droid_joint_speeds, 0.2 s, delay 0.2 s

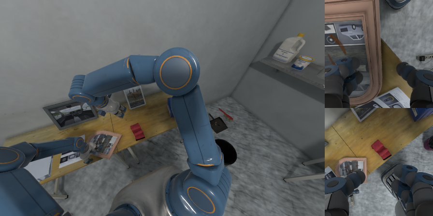R joints -21 39 25 94 -54 71 -161, 473 36 406, 29 -20 -94, -66 -75 -4, 45, tips 0 -34 116, 15 33 117, -15 33 117. L joints 29 61 10 92 -55 28 -15, 489 294 45, 5 -4 -100, -77 63 -7, 57, tips 0 41 116, 15 -39 117, -15 -39 117. Torso joints 206. Camera 51 -33 838, 59 -28 -76, -43 -90 0

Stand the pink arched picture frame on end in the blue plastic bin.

[0.00, 0.00, 0.00, 0.00, 0.00, 0.00, 0.00, 0.61, 0.000, 0.000, 0.000, 0.000, 0.000, 0.000, 0.000, 0.000, 0.000, -0.01, 0.05, -0.02, -0.03, -0.01, -0.02, 0.01, 0.49, 0.000, 0.000, 0.000, 0.000, 0.000, 0.000, 0.000, 0.000, 0.000, 0.000]
